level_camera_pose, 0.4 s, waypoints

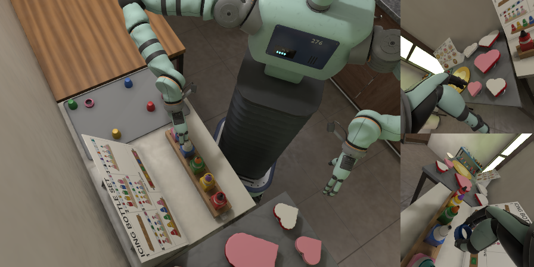R -2 962 463, -1 100 0, 27 1 -96, 30, tips 13 19 104, 17 61 105, 3 61 105. L 458 892 297, 0 100 0, 31 0 95, 81, tips 13 10 103, 18 -89 104, 3 -90 105. Base. Camera 1137, 6 90 44, 100 -7 0
R499740366499600500527501404030t500500500i500500500m500500500 L615723324500600500531500595081t500500500i500500500m500500500 B500500500

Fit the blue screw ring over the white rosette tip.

R506744365500600500545500410016t503527490i499480494m501489497 L615723325500600500531500595081
